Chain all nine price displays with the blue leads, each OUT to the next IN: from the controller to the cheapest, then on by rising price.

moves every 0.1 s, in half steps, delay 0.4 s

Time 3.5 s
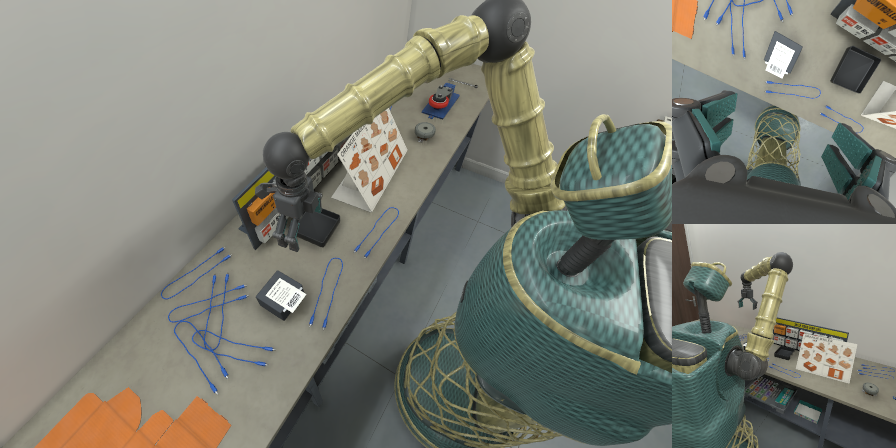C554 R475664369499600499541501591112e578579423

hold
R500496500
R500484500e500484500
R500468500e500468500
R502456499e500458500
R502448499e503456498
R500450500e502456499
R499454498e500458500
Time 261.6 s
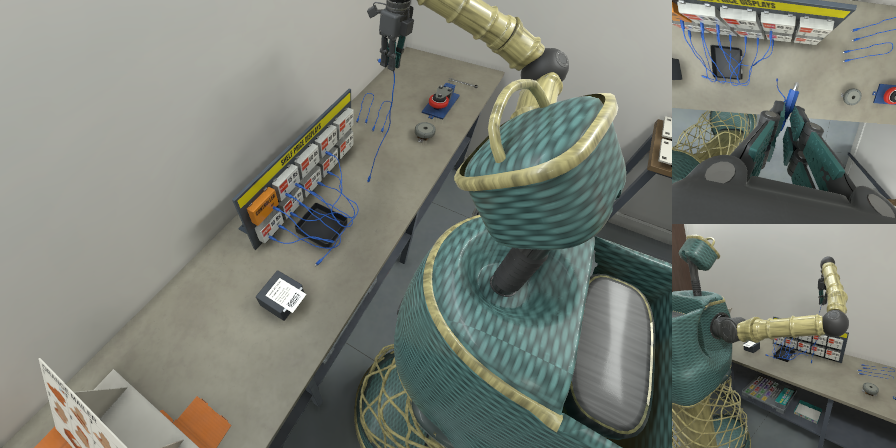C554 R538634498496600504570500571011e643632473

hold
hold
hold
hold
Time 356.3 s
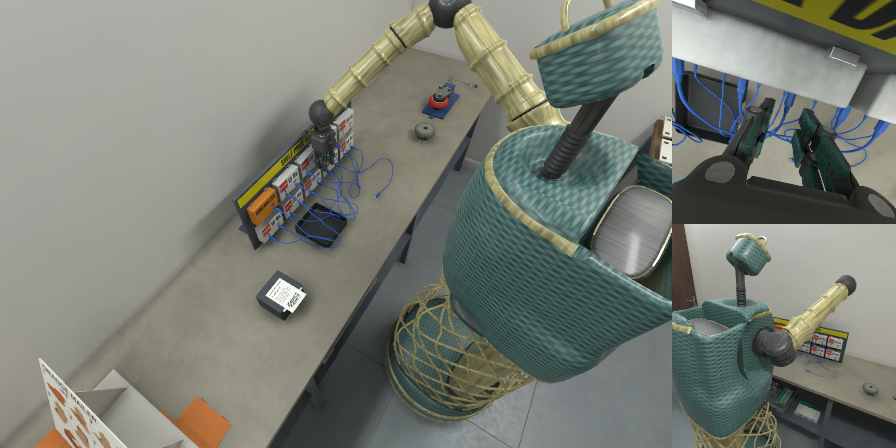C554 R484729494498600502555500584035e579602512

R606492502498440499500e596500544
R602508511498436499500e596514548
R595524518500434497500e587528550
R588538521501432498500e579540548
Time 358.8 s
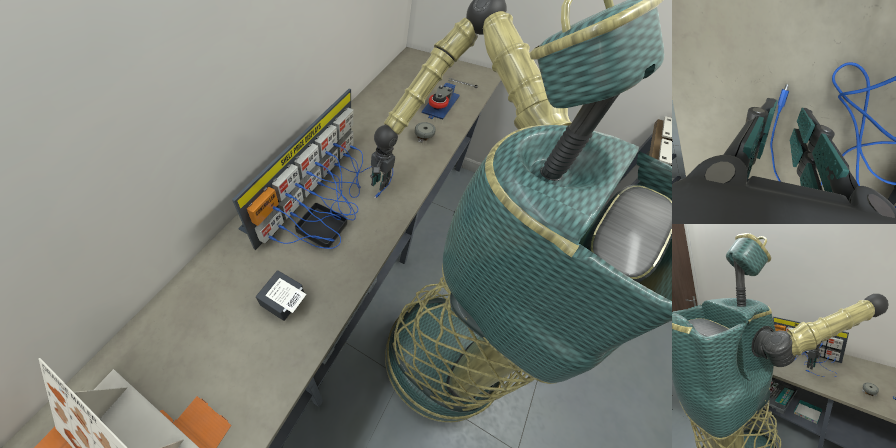C554 R540761494497600496426500567023e616619537

R501526498e490520503
R501516498
R498508499
R498504499
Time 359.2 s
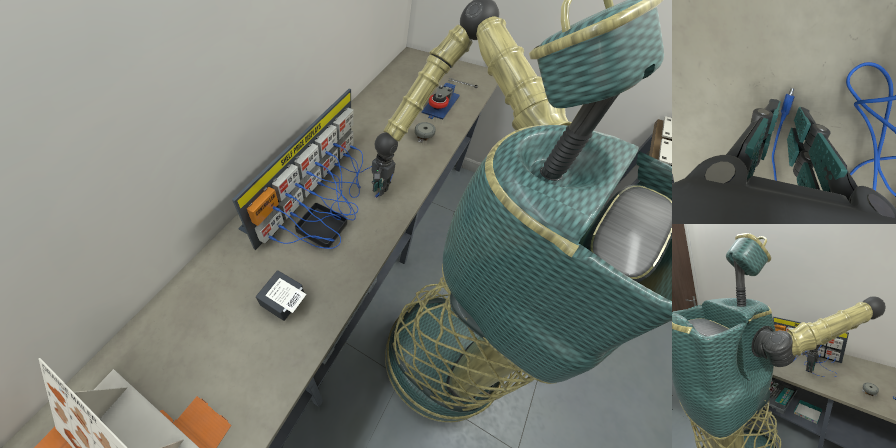C554 R540769493497600496426500567023e612624538

hold
hold
R500504500500500500490
R501504498500500500490
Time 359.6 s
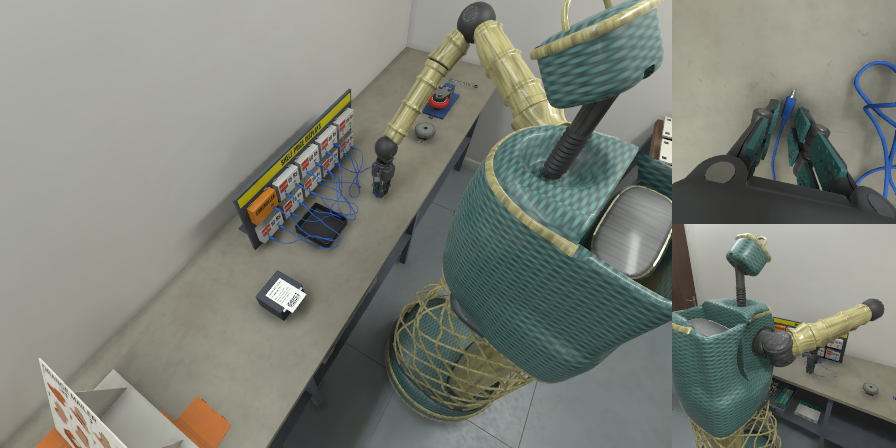C554 R540772492497600496426500567022e610626538

R501504498499500502490
R500502500499500502488
hold
hold
hold
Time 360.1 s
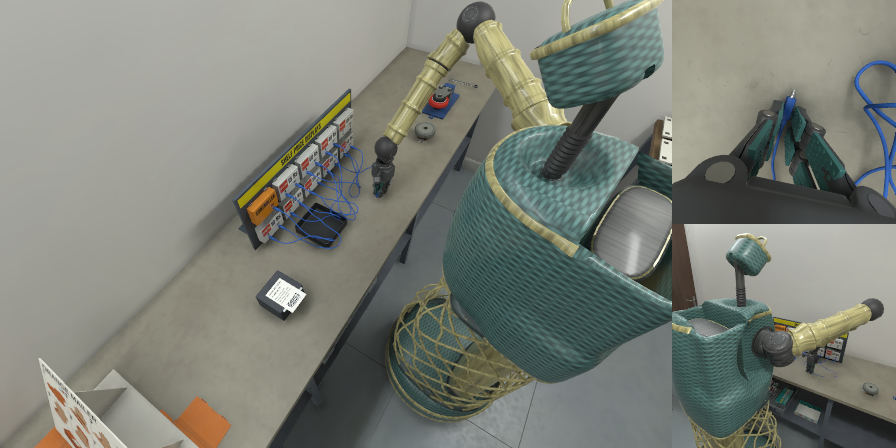C554 R540772492497600497426500567012e610626538

hold
R498490499
R498476499
R500450500500504500500e522472496
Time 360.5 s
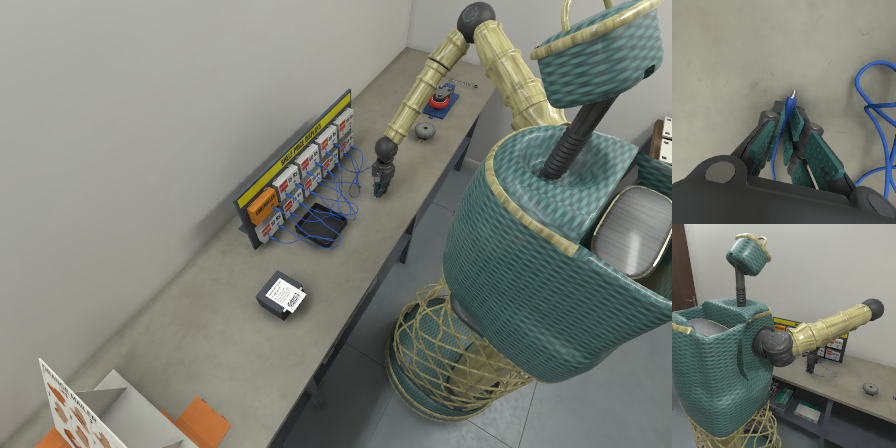C554 R540772492497600496426500567011e610626538

R500426500500510500500e536456494
R500404500500522500500e545438488
R500392497501534498500e549436486
R498386499501542498500
R500386500498548499500
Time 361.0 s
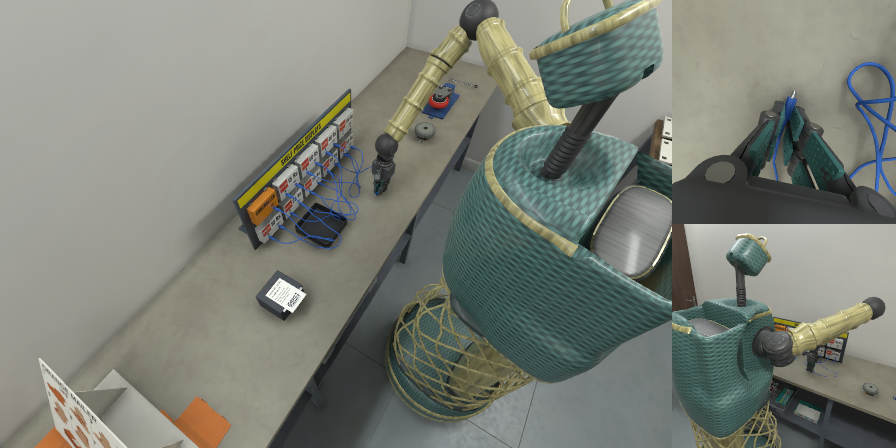C554 R540767492496600496427500568011e613623538

R497388505498554499500e550434474
R496390509501556498500e548440473
R491396523501558498500e546444474
R487406540500558500500e542452476
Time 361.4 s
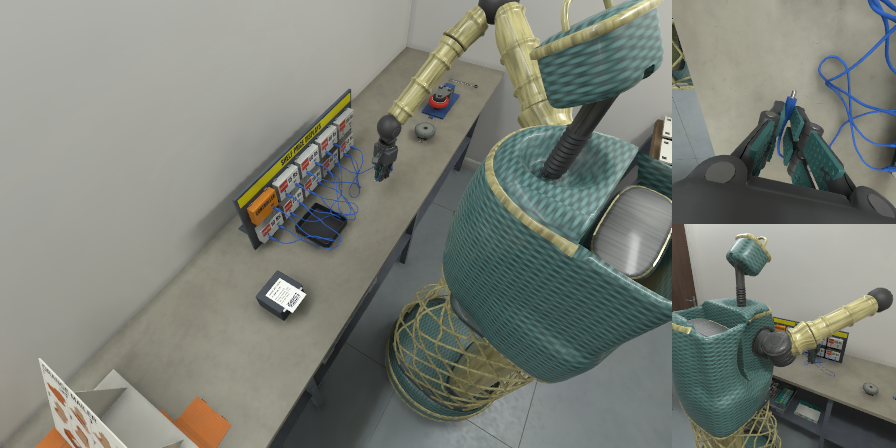C554 R540745492495600498444499583011e624609535

R478430565500558500500e524468483
R472460585501556498500e506486492
R463494597501554498500e486502500
R461522600500552500500e469514505
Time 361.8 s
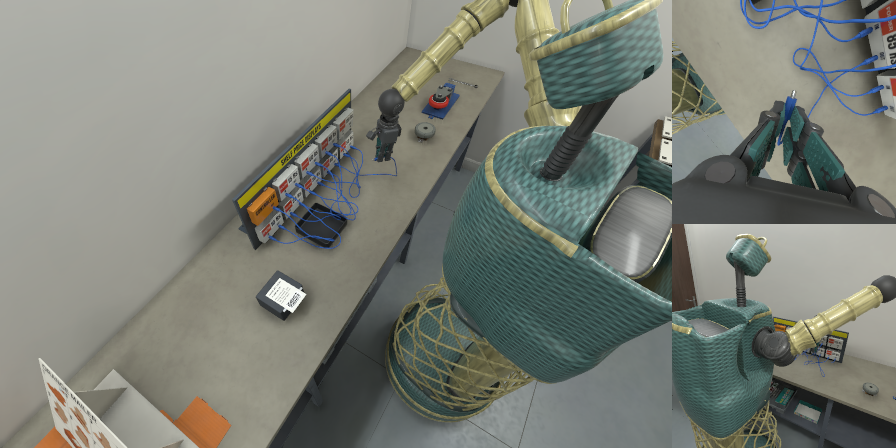C554 R540721495495600499482500598011e635596529

R459542593500548500500e453522508
R453554584502542501500e440530512
R450566567504530501500e435538513
R453566550504518501500
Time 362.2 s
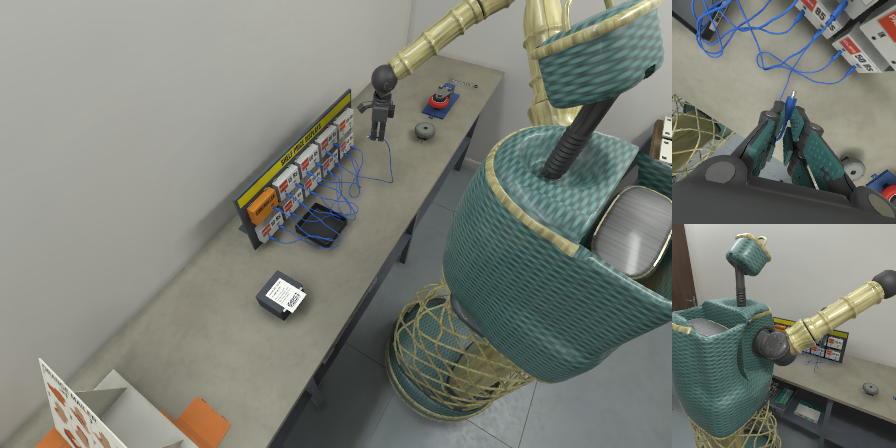C554 R534712512496600501524500597011e637592527

R461560534502508501500
R469548522
R479534512
R487520505
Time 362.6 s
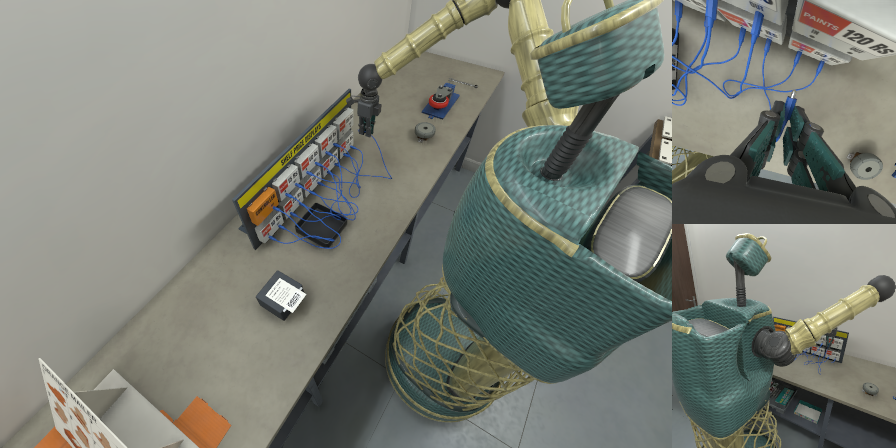C554 R524722530497600502552500585011e625599530

R493508500
hold
hold
hold
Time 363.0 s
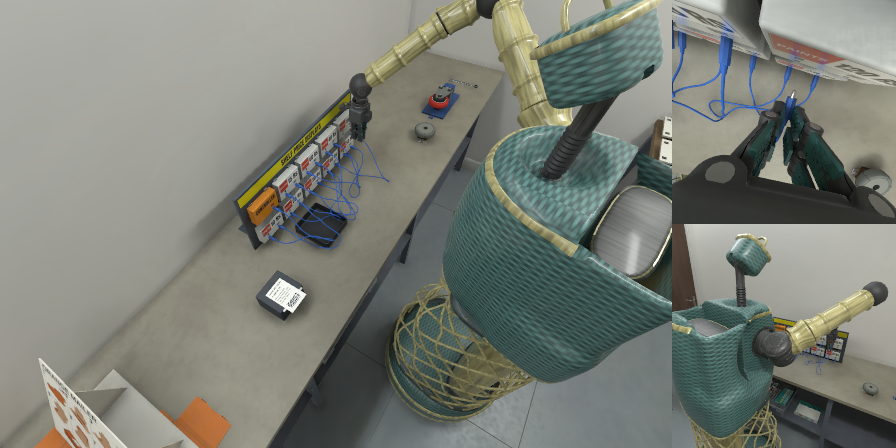C554 R518733536497600502556500583011e616606531

R500500500
hold
hold
R490498500
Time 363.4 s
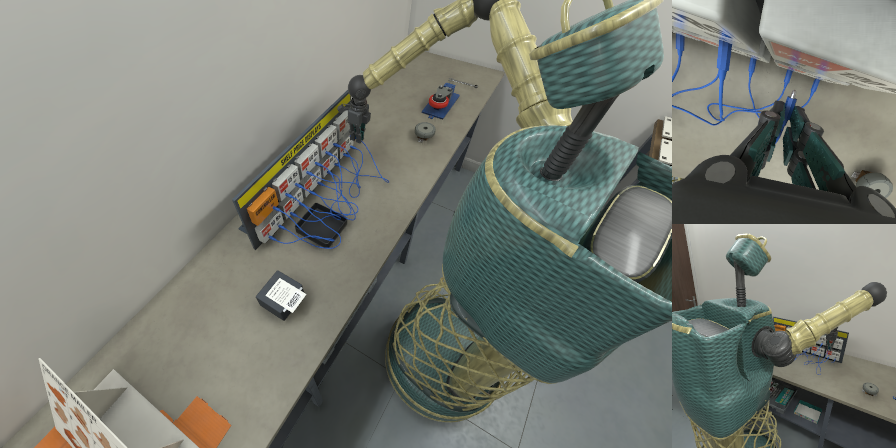C554 R517734536496600502555500583011e615606531

R480496503
R478498507
R480500508e490512503
R485500507
R489498509
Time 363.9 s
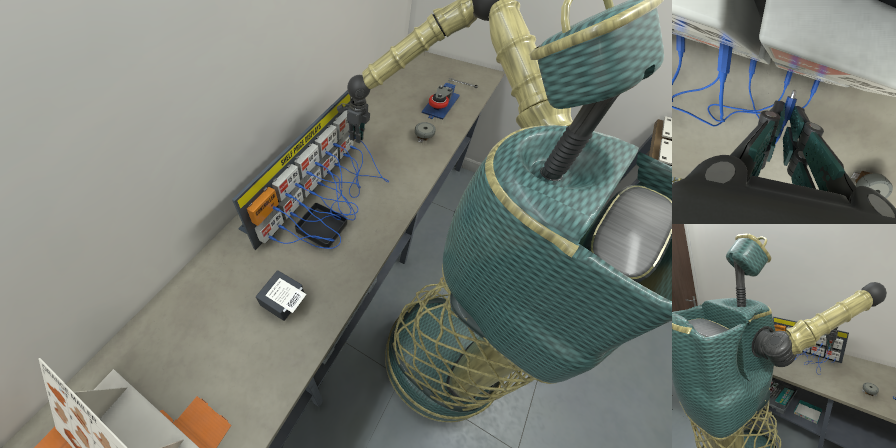C554 R515734537497600502555500583011e614606531

R490498507
R488498506
R485500507
R480500511
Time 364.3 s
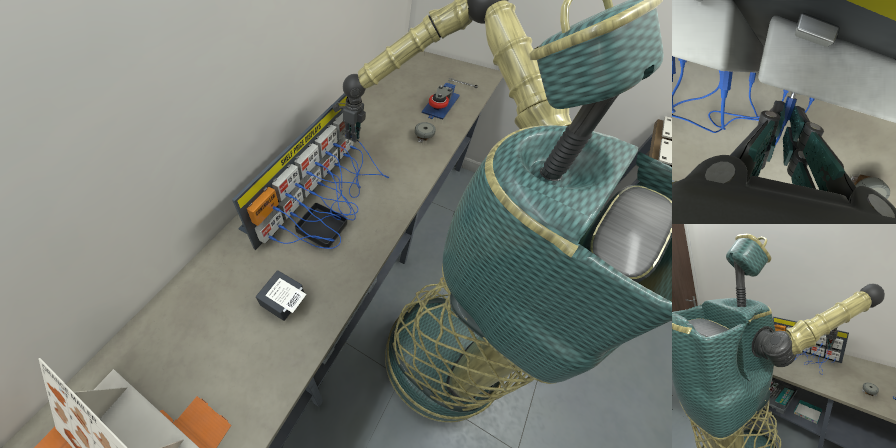C554 R512734539497600502555500583011e612608531

R482500512
R485500511
R486500510
hold
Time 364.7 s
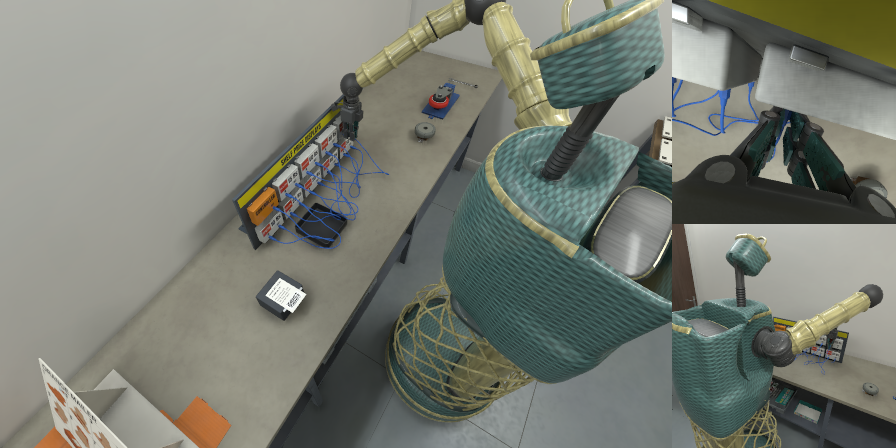C554 R510734540497600502555500583011e610609531

R487500508502500504500
hold
hold
R492498504
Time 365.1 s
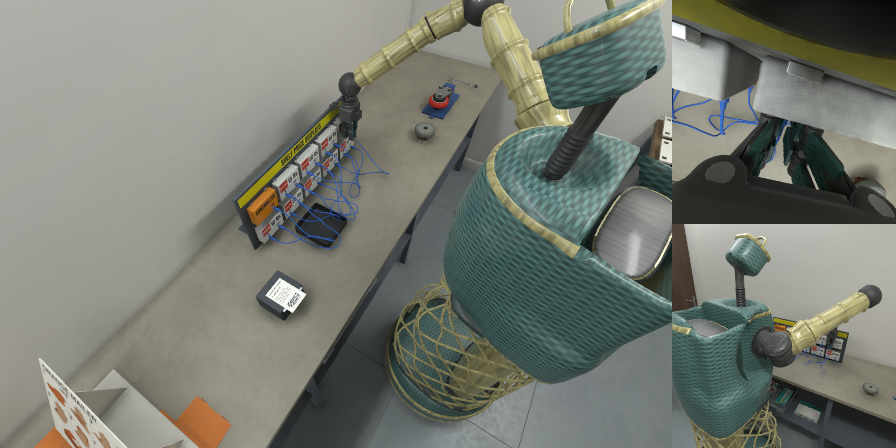C554 R509734540498600501555500584011e608610531

R496498502502500504515
hold
R499500502
hold
hold
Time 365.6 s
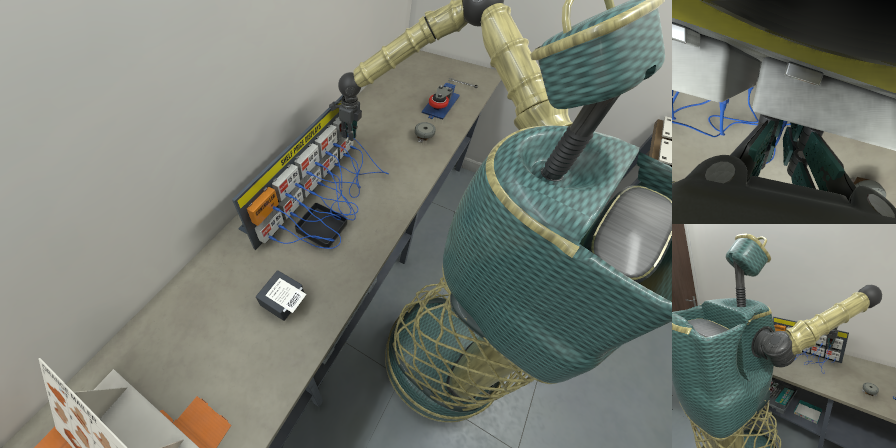C554 R509734540498600502555500584011e608610531

hold
hold
R507492493
R518482488e517488500
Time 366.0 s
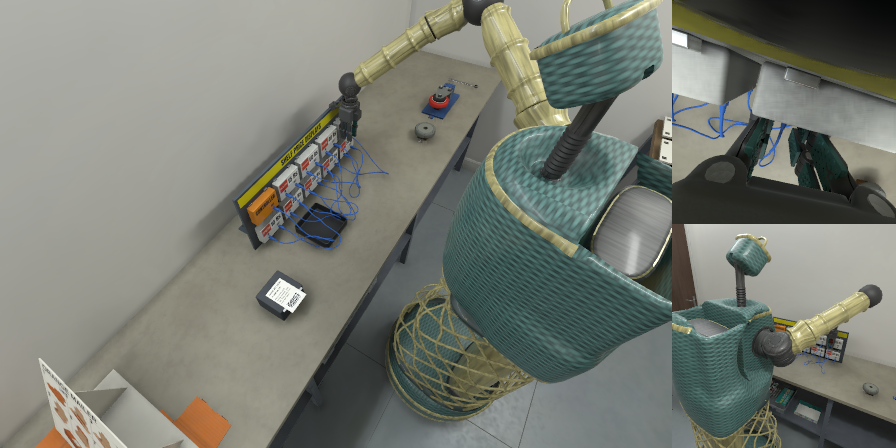C554 R508734541496600502555500584026e609610531

R532468479e536474498
R546454469e551462494
R558432463e567448489
R565414460e579442485
R558398463e580440481
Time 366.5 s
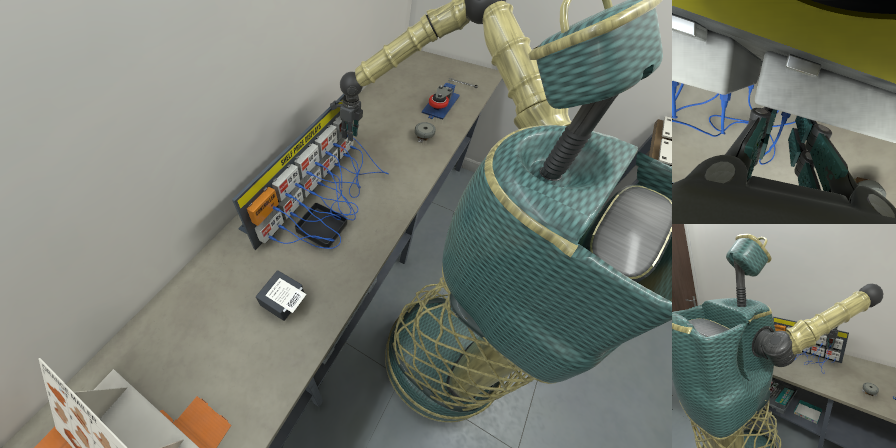C554 R510732540496600502555500584026e611608531

R546392469e572446478
R528396481e558456477
R515406489500500497500e541468480
R505422496e528476485
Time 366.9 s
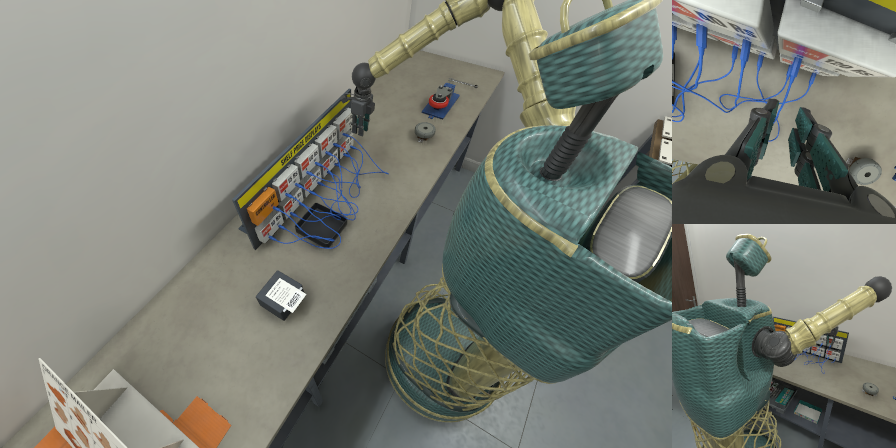C554 R521719532496600503555500584026e625598529

R501440498e516482487
R498458499
R498476499
R498488499
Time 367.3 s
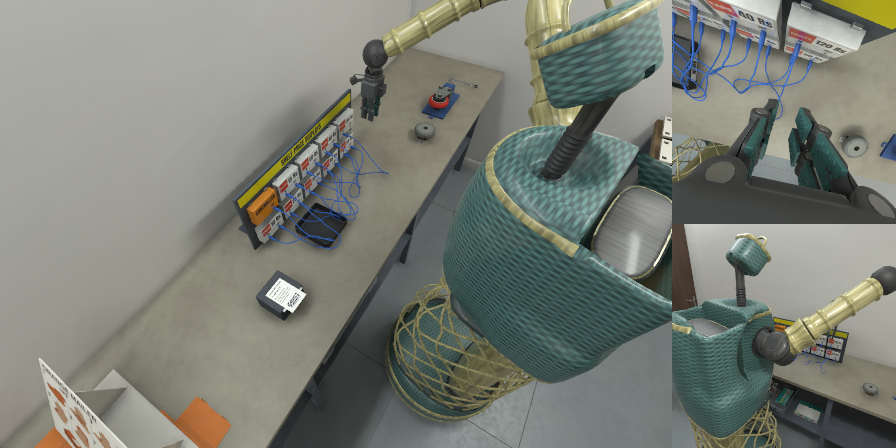C554 R529697528496600503555500584026e638588524

hold
R500500500
hold
B500500501
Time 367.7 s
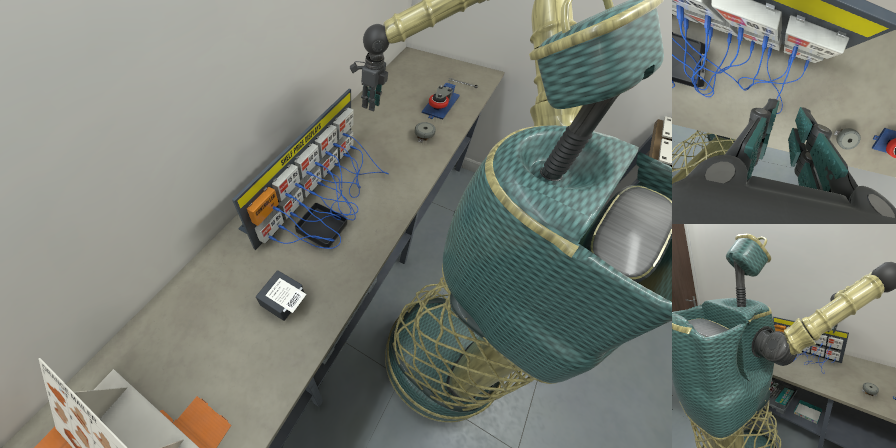C554 R529687528496600503555500584026e641584522

B500500505
B500500512
B500500520
R497500498 B500500528
B500500537
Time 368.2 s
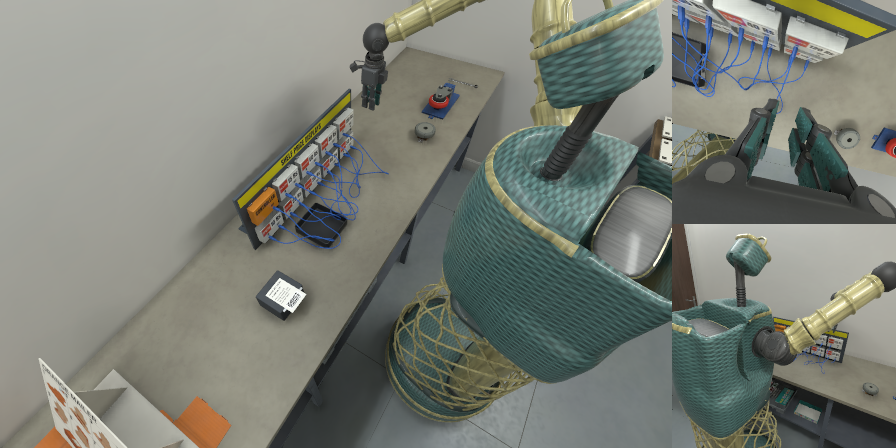C554 R529687528496600503555500584026e641584522

R497500498 B500500544
R497500497 B500500551
B500500558
R497498497 B500500564
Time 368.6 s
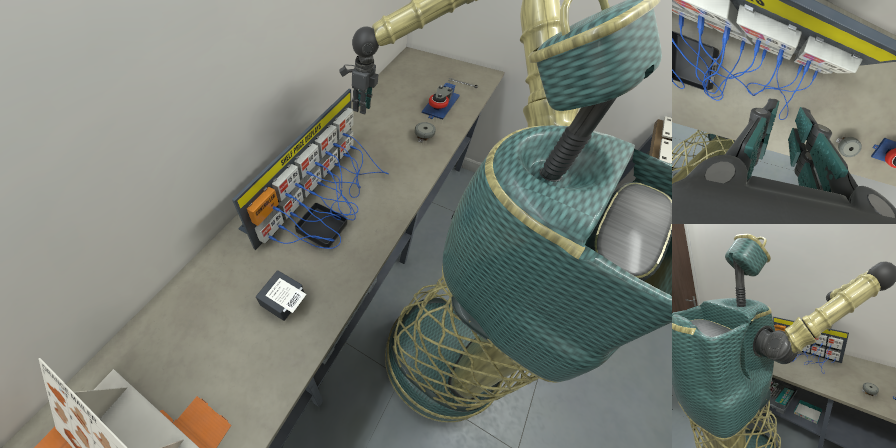C554 R518687521496600502549500587026e632584523

B500500569
B500500573
B500500577
B500500580
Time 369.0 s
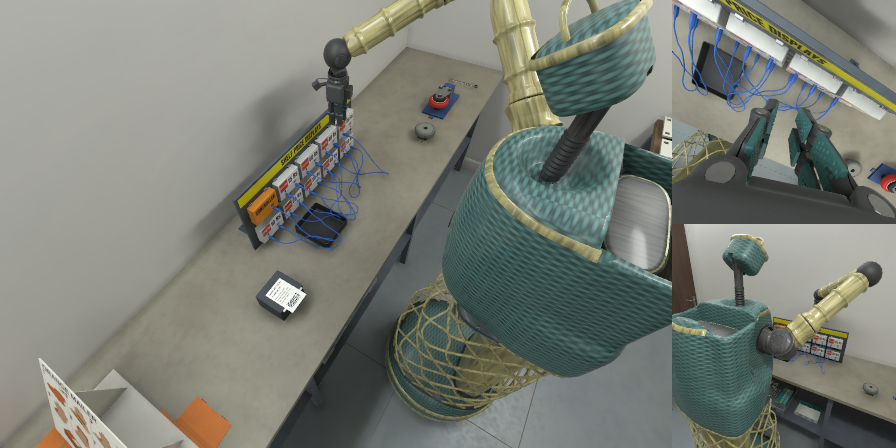C554 R494687503496600502534500594026e608584523

B500500582
B500500584
B500500584
B500500583
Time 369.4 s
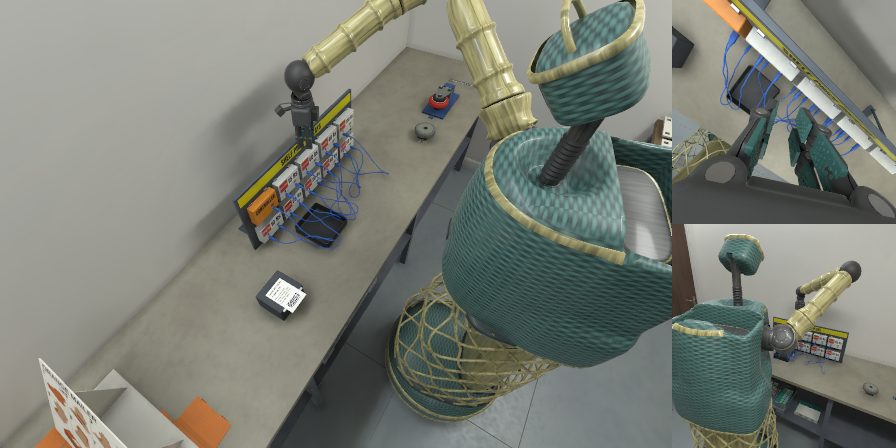C554 R467687471496600501513500599026e575584517

R501500498 B500500581
B500500579
B500500576
B500500572
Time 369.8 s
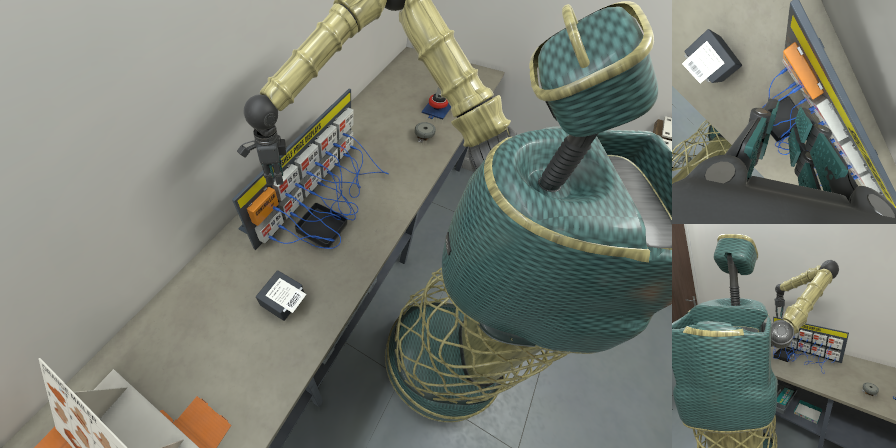C554 R445687430496600500488500599026e539584501

B500500567
B500500562
B500500556
R500498502 B500500549
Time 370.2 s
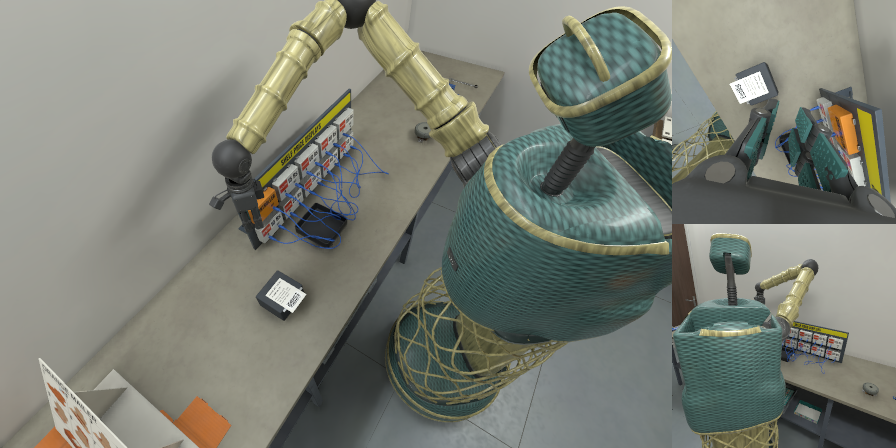C554 R435687387496600499465500594026e509584478

B500500541
R502498502 B500500533
R502500502 B500500525
B500500517
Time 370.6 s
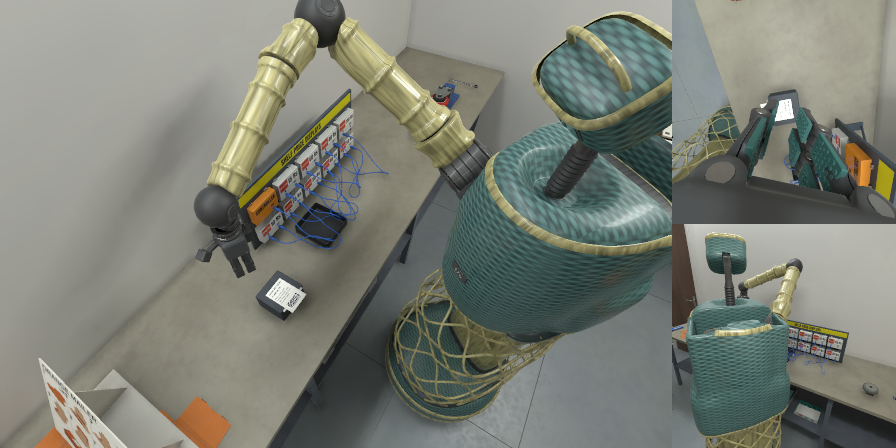C554 R435687354496600498449500586026e490584455

R501500502 B500500509
hold
hold
hold
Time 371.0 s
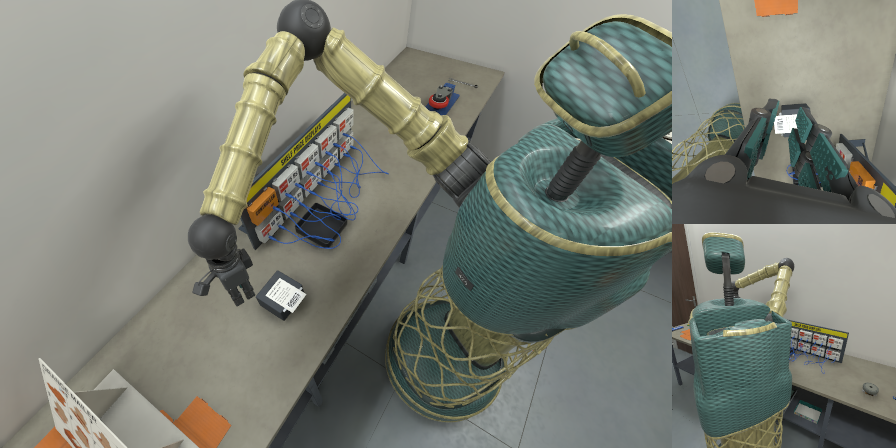C554 R436687337496600498441500581026e482584441

hold
R499500498500500500514
R493498494
R483496487
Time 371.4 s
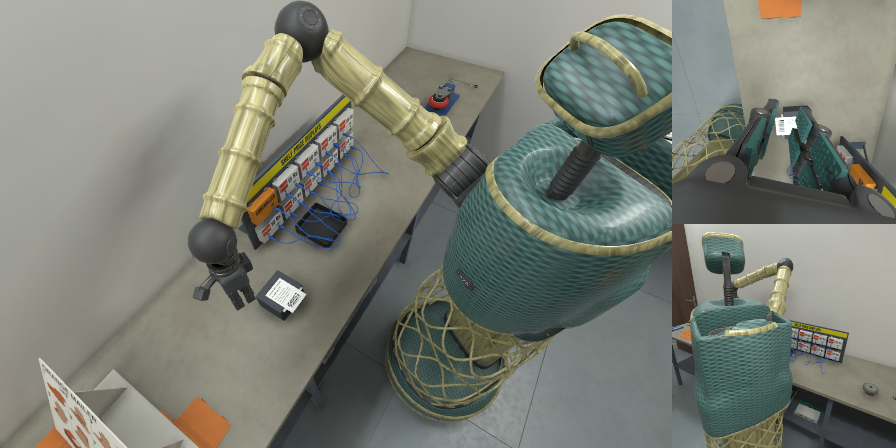C554 R437687336496600498440500580026e481584439

R464494473
R445492460e479514457
R425490446499506498500e470522444
R414488437495516496500e468526435
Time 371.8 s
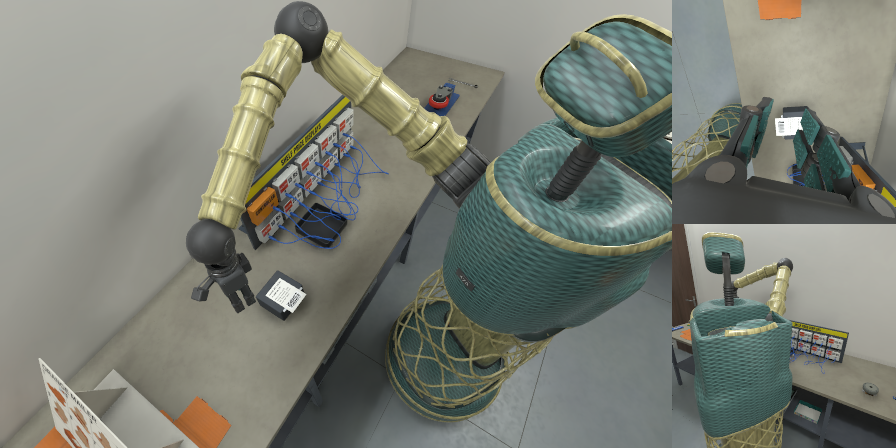C554 R436687335496600498440500580040e480584439

R410486434489530495500e468530435
R412486435484544491500e470532442
R414486437479552492500e474532451
R415488439475558493500
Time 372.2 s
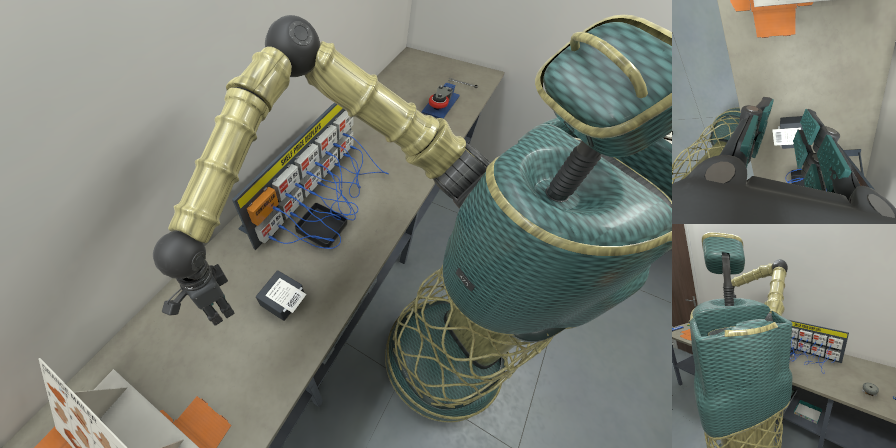C554 R422685326498600497443501582040e476587430

R419488441474560495500
R420486443474560497500
R421486441473560501500e488520468
R416486442472560505500e491516466
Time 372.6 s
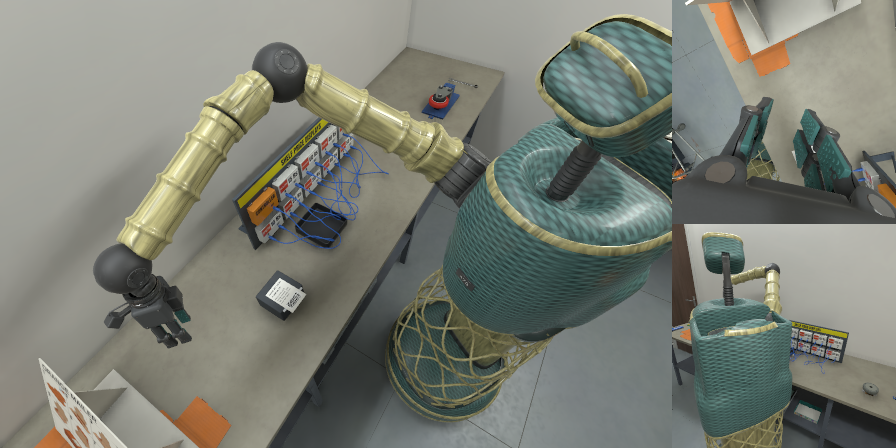C554 R403682313502599485473515595040e469594417

R413488439473558507500e494512453
R411490438477554508500e495514441
R410502436481544507500e491530427
R411514440485534508500e486546422
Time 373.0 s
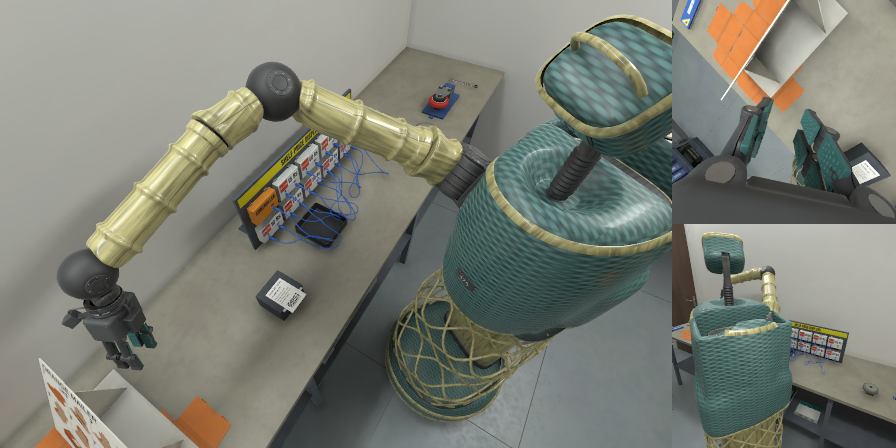C554 R385679300494594468516533593040e466599408

R429540458
R454558479497506503500
R480560499
R498550508499502504500
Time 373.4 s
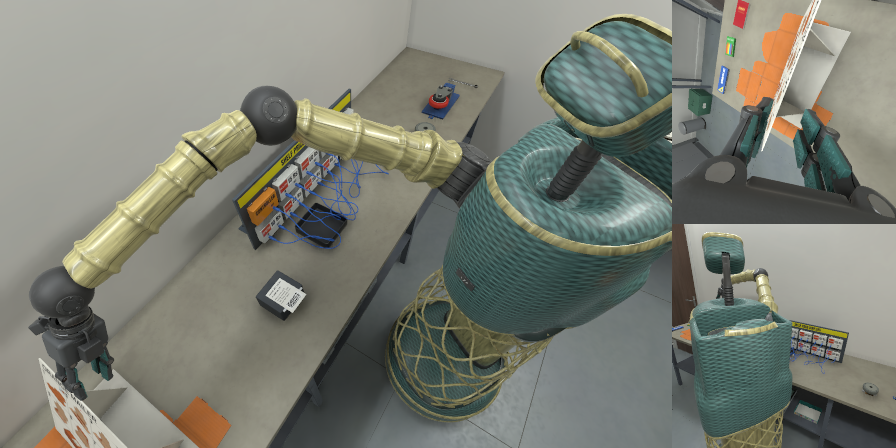C554 R366678287477588459545547576040e464604395

R508534508
R507520504
hold
R501504502
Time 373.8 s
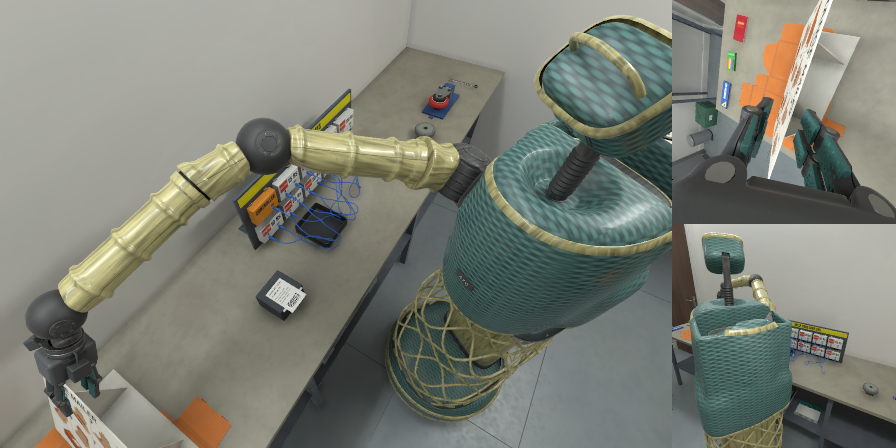C554 R357690284474587459548549573040e461615385

hold
hold
R500498500
hold
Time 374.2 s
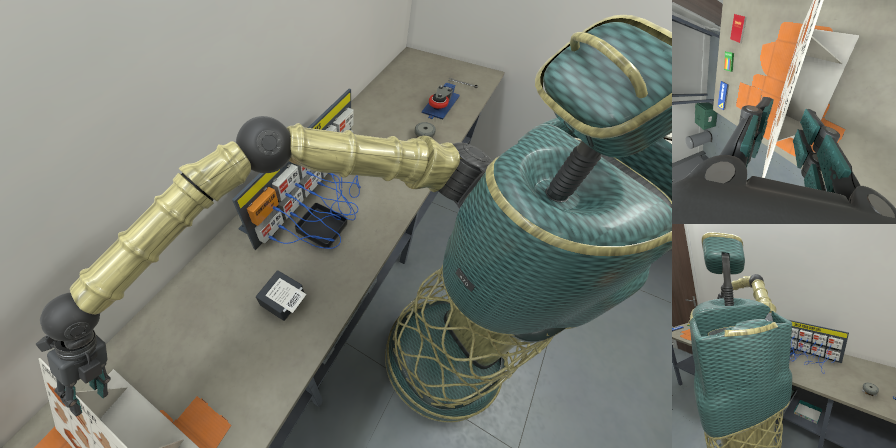C554 R358694284472587459548550573040e460615386

hold
hold
R501508496
R498520493
R493536488
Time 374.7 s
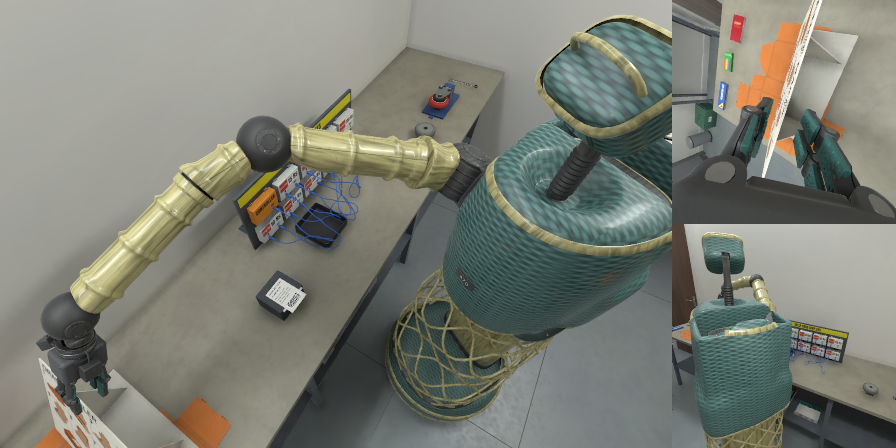C554 R358694285472587459548550573040e460615386

R490544483e488540482
R487548478
R487550478
R487546478
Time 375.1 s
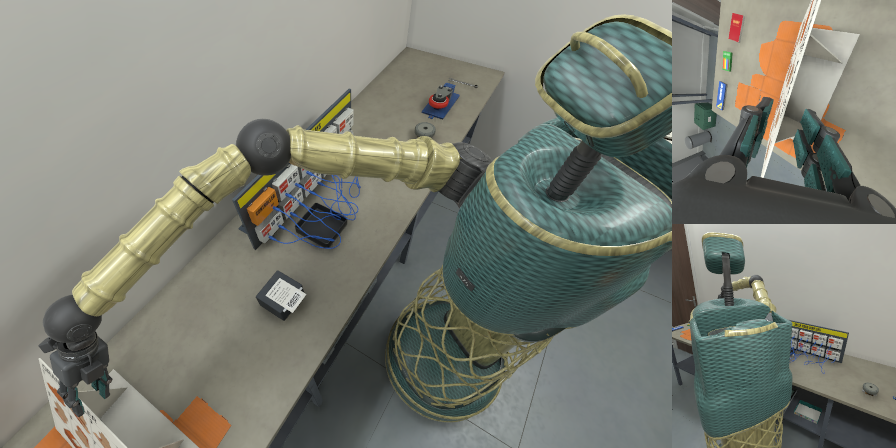C554 R358697284472587459548550573040e460617385

R489540480
R492528485
R496516491
R499504498
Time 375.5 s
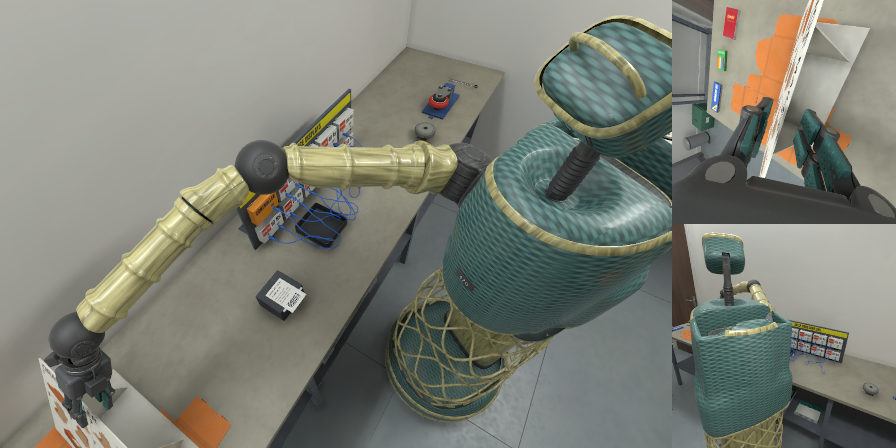C554 R355708280473587459548549573040e458626380

hold
R500498500500500500460
hold
hold
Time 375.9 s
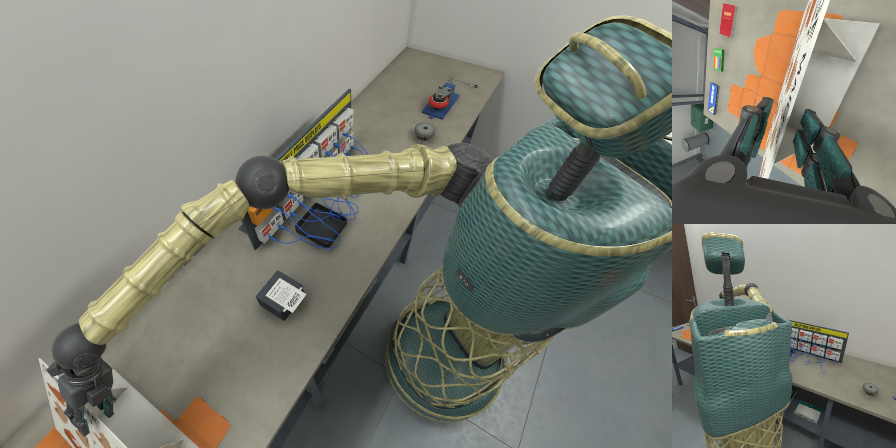C554 R353713277472587459548549573040e457632376

hold
hold
hold
hold
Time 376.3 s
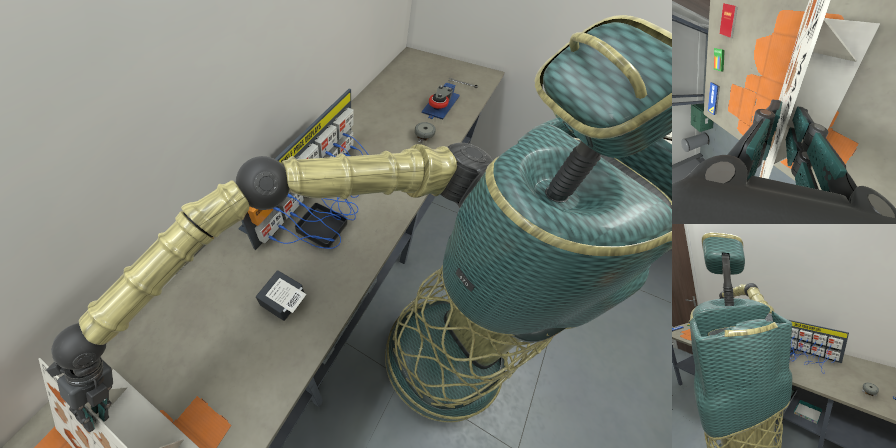C554 R353713277472587459548550573006e457633375

hold
R501500498
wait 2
R501492498
R501484498
R500470500
R502454501
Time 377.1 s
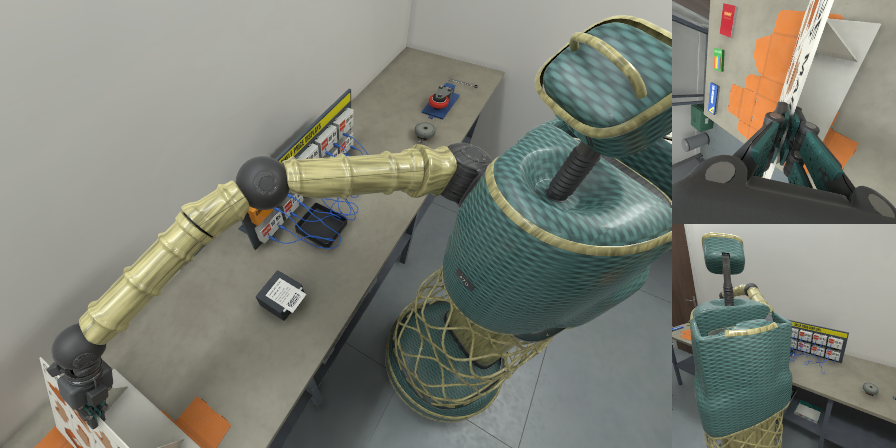C554 R353713277472587459548550573003e457633375

R504436501
R506424502
R515414504498494501500e506454524
R527408507498488501500e504450538
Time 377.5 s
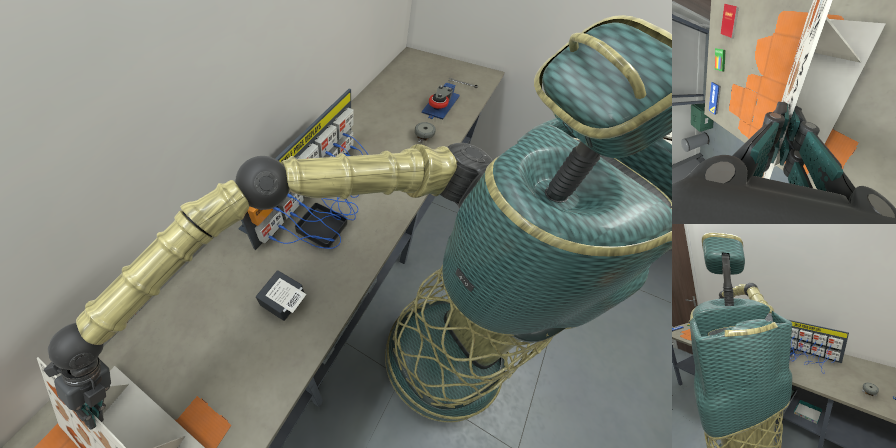C554 R353711277473587459548549573003e458632375

R543416516500480500500
R561432521500472500500
R573452522498466499500
R577468523498464499500
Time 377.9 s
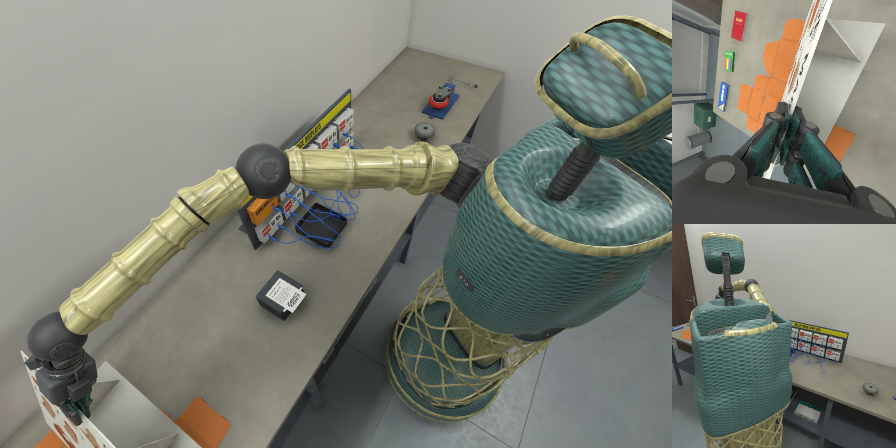C554 R354696277473587459547549573003e459623377

R576482525500464500500
R576490525500464500500e499490570
R575492522498462499500
R572494524498462499500
